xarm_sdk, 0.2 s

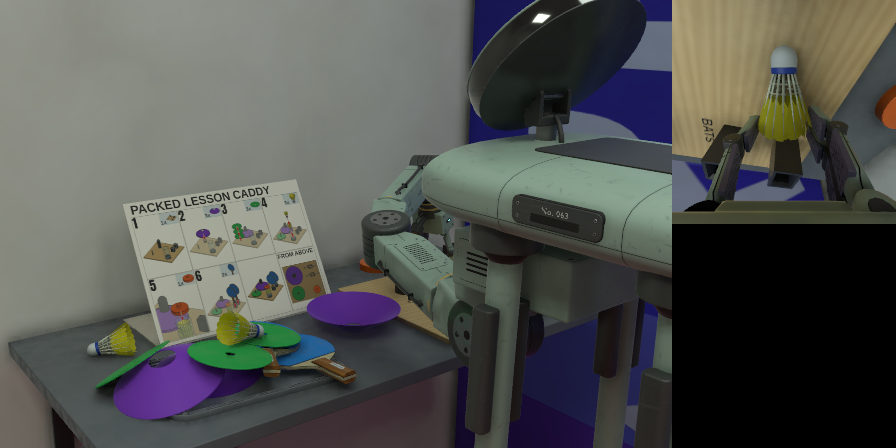R 791 -436 54, 6 -25 -97, 97 25 0, 59. Base. Camera -532 885 643, 77 -59 -26, -61 -80 0
arm.set_servo_cartesian([790.8, -436.2, 53.8, -180.0, 15.0, 104.2])
arm.set_gripper_position(418)
base.move(0.0, 0.0, 0.0)

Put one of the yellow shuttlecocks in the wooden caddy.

arm.set_servo_cartesian([790.8, -436.2, 59.9, -180.0, 15.0, 104.2])
arm.set_gripper_position(403)
base.move(-0.1, -0.1, 0.0)
